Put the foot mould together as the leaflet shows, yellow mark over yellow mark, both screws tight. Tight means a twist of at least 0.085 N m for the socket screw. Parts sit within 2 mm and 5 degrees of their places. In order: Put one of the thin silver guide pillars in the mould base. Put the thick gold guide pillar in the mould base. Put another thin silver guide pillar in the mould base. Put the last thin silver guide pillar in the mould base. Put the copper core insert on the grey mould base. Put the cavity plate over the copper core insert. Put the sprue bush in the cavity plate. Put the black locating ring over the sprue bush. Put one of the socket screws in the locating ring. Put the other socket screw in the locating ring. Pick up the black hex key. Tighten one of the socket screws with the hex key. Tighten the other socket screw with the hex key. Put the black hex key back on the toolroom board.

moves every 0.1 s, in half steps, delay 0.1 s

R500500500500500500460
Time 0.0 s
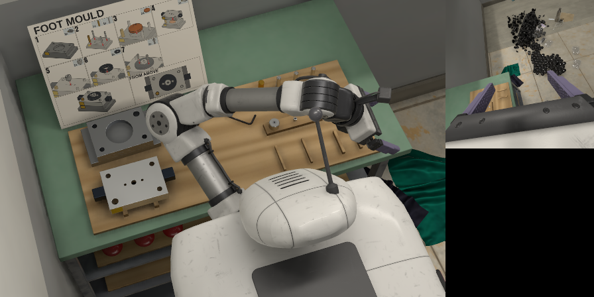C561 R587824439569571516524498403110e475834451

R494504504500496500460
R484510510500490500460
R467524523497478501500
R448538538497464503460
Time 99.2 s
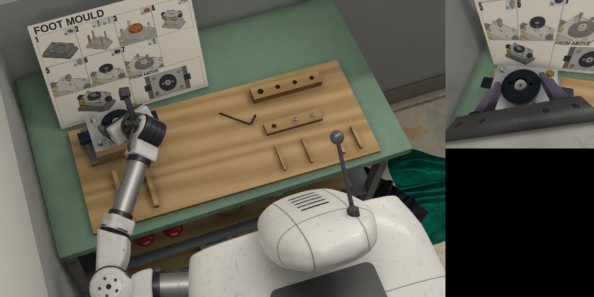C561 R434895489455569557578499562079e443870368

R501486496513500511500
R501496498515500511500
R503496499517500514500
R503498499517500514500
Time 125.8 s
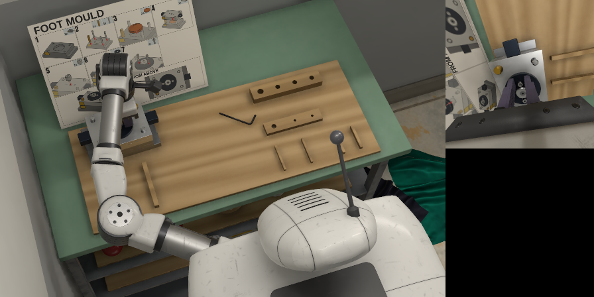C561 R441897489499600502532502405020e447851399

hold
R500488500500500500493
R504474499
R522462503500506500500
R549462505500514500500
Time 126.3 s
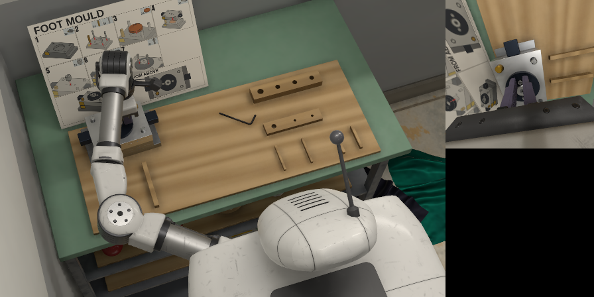C561 R442894489499600502532502405013e447849399

R584484513500524500500
R613510516500532500500
R630526519500538500500
R632528520500538500500
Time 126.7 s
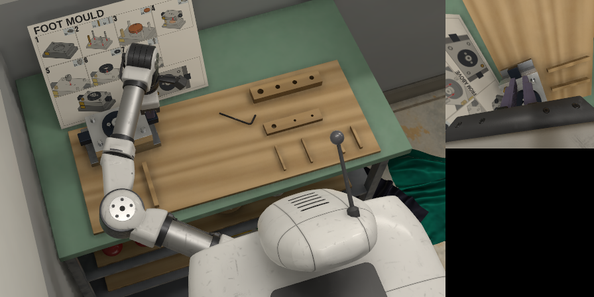C561 R460892492499600502515502401013e449847401

R632526520498538499500
R630526519499536497500
R630526519501538498500
R631528517501536498500
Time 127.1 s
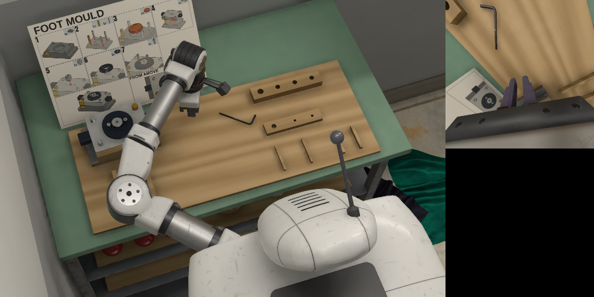C561 R486898495500600501489501401013e452849410

R629528517500536500500
R620532518500534500500
R588544514500526500500
R550558508501514498500
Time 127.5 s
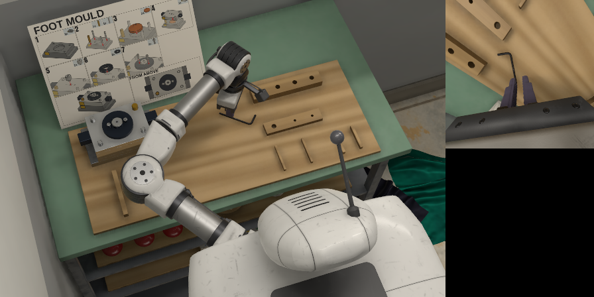C561 R512904499500600502465501406013e458851423

R518554502501506498500
R504540501
R500520500
hold
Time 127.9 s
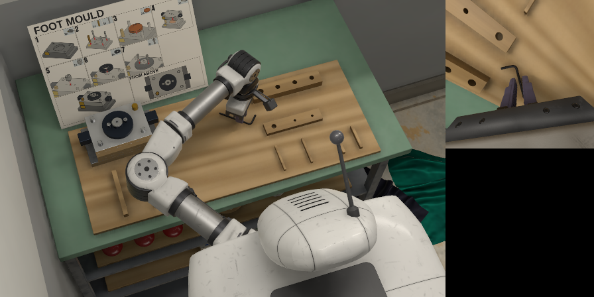C561 R516913500501600502461502408013e460856427

hold
hold
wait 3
R501510503
R503522505500502500500
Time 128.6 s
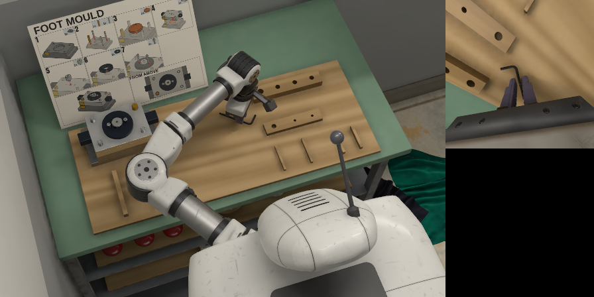C561 R516914499501600502461502408013e460857427

R503530505
R501526503
R500516500
R500506500
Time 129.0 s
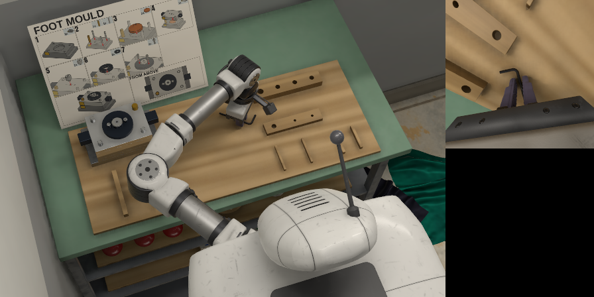C561 R516919500501600502460502408013e460859428

hold
hold
R500502500500500500487
hold
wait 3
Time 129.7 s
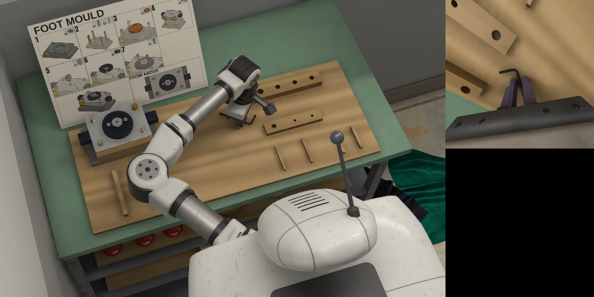C561 R516919500501600502460502408006e460859428

hold
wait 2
R499492502
R502478501
R508454494500496500500
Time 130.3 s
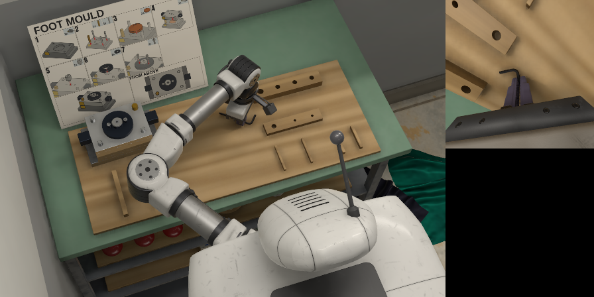C561 R516918500501600502460502408005e460859428

R520436483500488500500
R550444464500472500500e507474504
R578468441500456500500
R597490428498448499500
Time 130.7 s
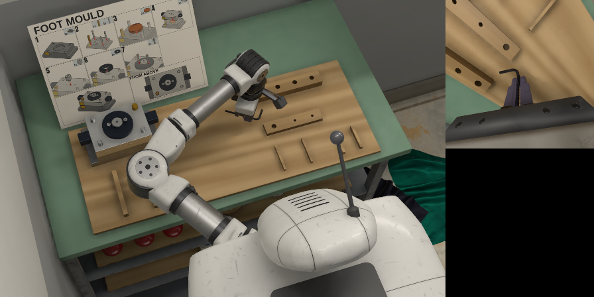C561 R523908495501600502472502404005e461854427

R601496423498444499500
R603500422498444499500
R598504425498444499500
R581518438498454499500
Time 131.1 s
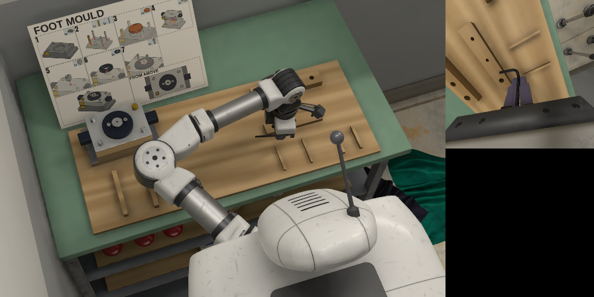C561 R543907480500600501510501401005e465850431

R558530456498466499500
R531534476500482500500
R511530491
R503518499
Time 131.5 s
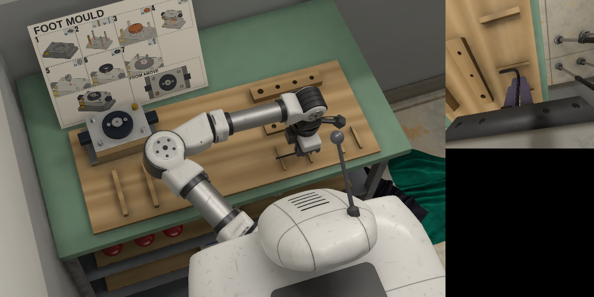C561 R553913472500600501530501405005e470849437

hold
hold
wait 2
R499506502501500498500
R499510502501500496500
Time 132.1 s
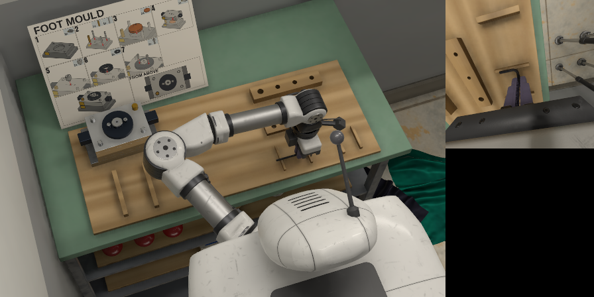C561 R553914472500600501530501405005e470850437

R499514502
R499512502501502498500
hold
hold
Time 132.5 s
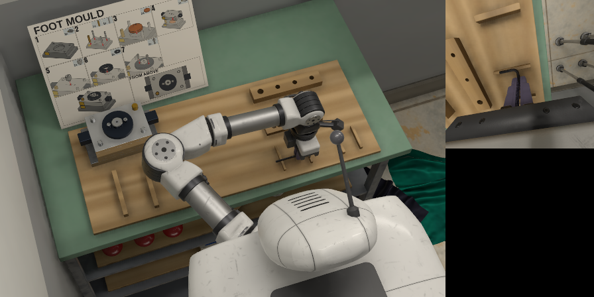C561 R553917472502600501529501404005e469852436

R500502500500500500510
R500502500500500500508
hold
hold
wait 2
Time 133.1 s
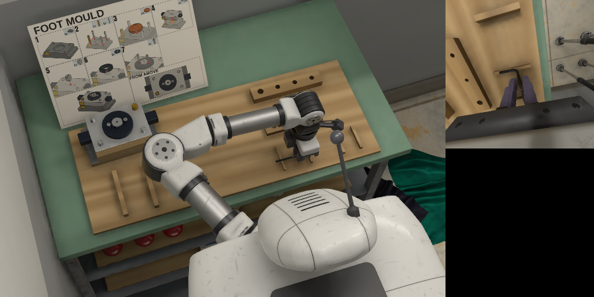C561 R553917472502600501529501404015e469852437

hold
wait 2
R500500500504500499500
R500500500508500501500
R500502500517500506500
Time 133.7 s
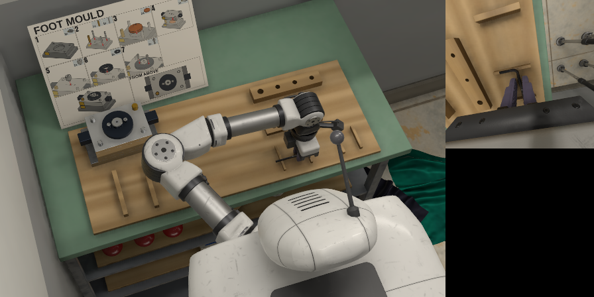C561 R553917472502600503529502404013e469852436

R499502502525500508500
R499502502530500510500
R499500502532500511500
R499502502532500511500
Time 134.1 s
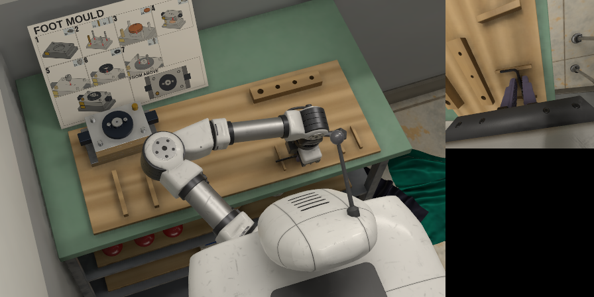C561 R553917473496598520529520406013e469848436

R499502502532500511500
R499500502530500510500
R502498501529500509500
R500498500523498507500
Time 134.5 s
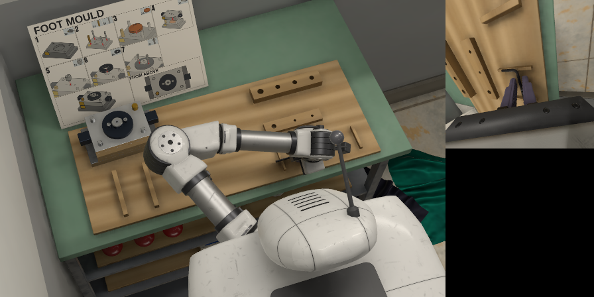C561 R553917473490591541527542413013e471844437

R500500500515500505500
hold
hold
hold
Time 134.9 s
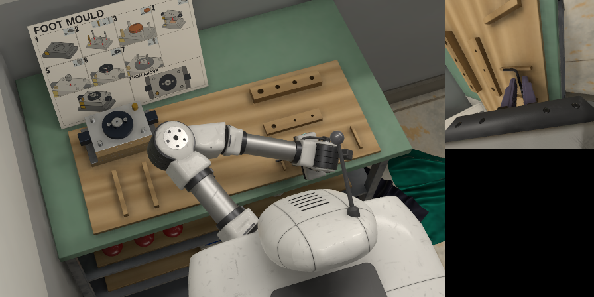C561 R553917473487586549525551418013e474842438

R499502502500500500487
hold
hold
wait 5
R500490500
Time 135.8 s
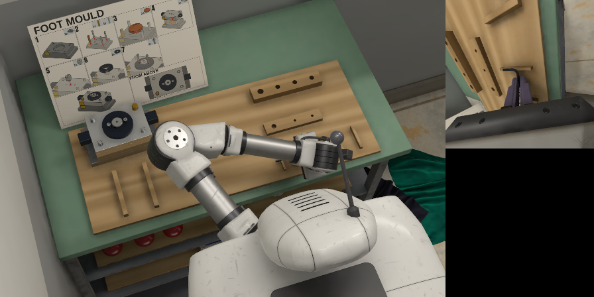C561 R553917473487586549525551418004e474842438

R498474499
R496444501499496497500
R489422501497492495500
R466420500491478489500
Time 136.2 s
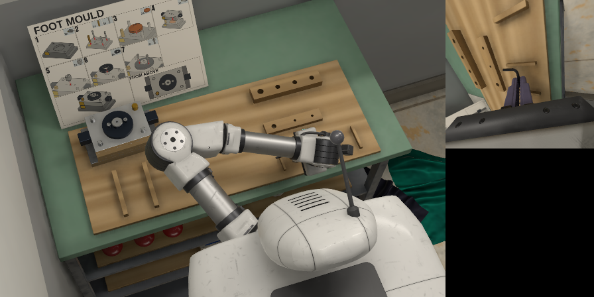C561 R552910473487587548527550418004e473839436

R441434500485462481500e443502437
R422458502481448473500e433522428
R415476502481444469500
R413486501481442469500
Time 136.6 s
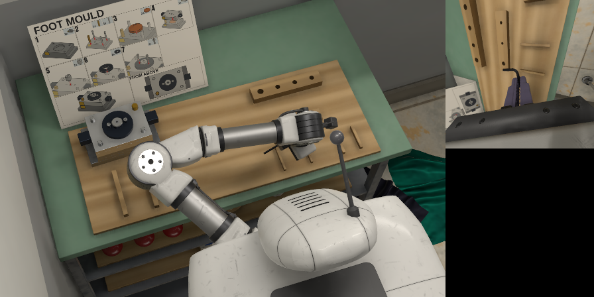C561 R540898473489593536555536425004e463838425

R413488501481442469500
R413488501480442470500
R415486502481442469500
R417484503483444467500
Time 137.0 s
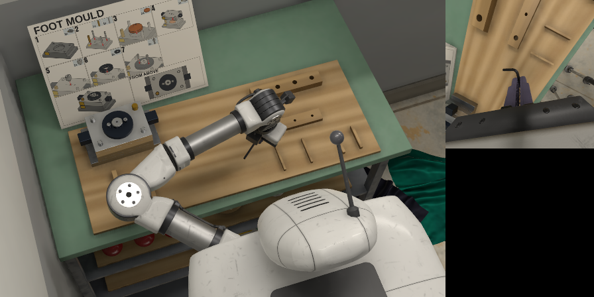C561 R523895473499598520586511451004e452845409

R417484504486444466500
R418484507490444467500
R417484509494444467500
R417484509498446468500
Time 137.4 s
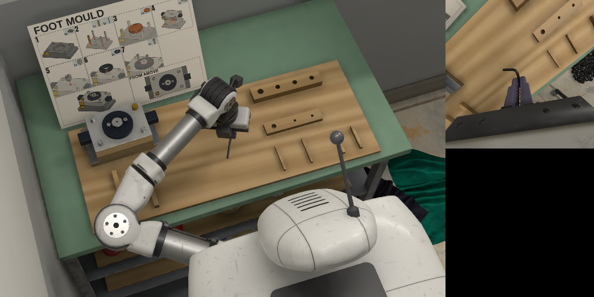C561 R506892474516598514598485488004e446851395

R415482510502446467500
R416482513506444468500
R415480515510444470500
R413480516514444471500e496544436
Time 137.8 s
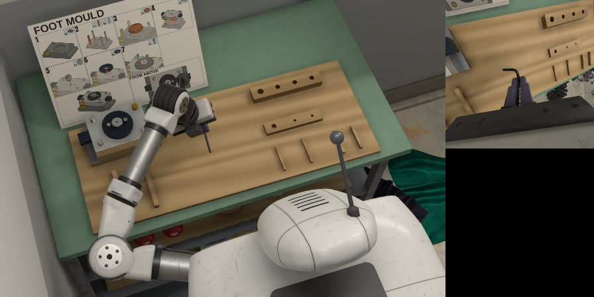C561 R489888477531592525590463524004e443858381

R410480517517442472500
R410480517521442473500
R410480517523442474500
R408478516525442475500
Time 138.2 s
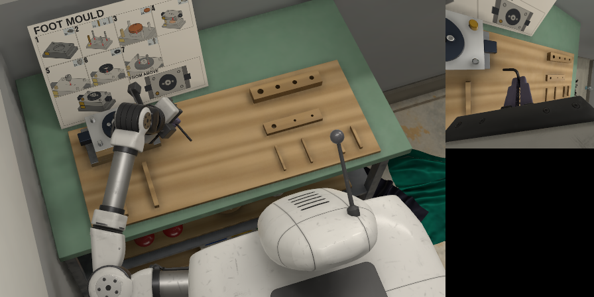C561 R471884480533580549565442549004e443867368

R407478516527442475500
R405478515529442476500
R405478515528442478500
R409480515526444477500
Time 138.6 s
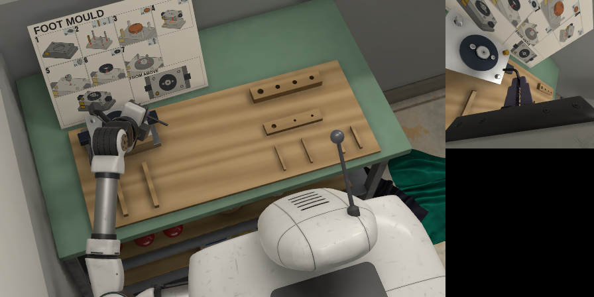C561 R452879483521563574531423556004e445875357

R417486511524448478500
R439508507518462485500
R463532505511478491500
R484542503505490497500
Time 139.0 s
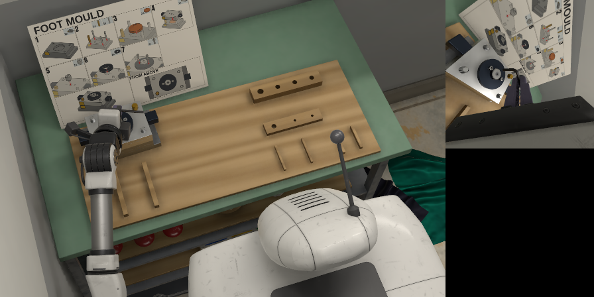C561 R437879485504550587504413550004e447880351

R496536501
R500520500
hold
hold
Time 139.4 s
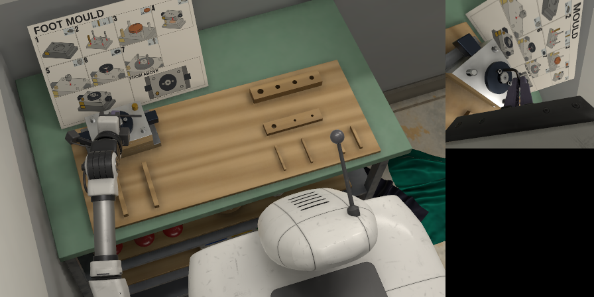C561 R436885485502549587502413549004e448885350

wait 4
R503506499501500498500
R506514500
R506518500499500497500
R504514501
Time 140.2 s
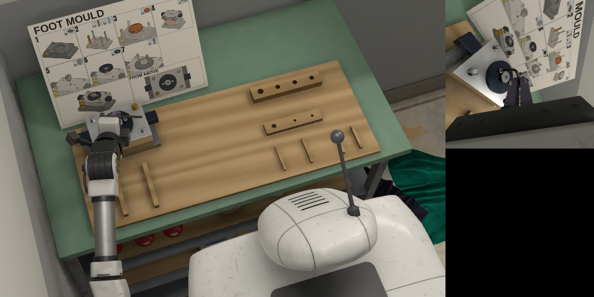C561 R436886485502549587501413549004e449886349

R500512500
R500510500
hold
hold
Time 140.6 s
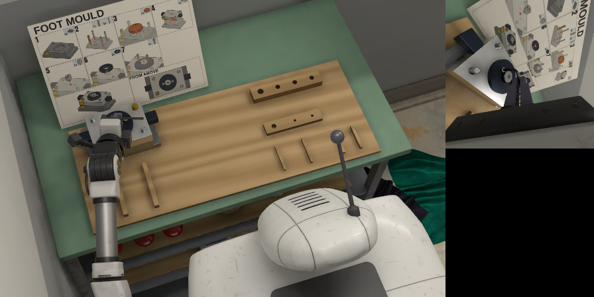C561 R437888485502549587501413549004e449888349

hold
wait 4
R501502498498502499518
hold
hold
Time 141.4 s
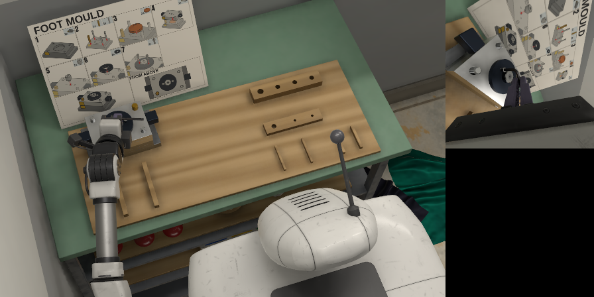C561 R437889485503549587501413549004e449888349

hold
hold
R500500500
hold
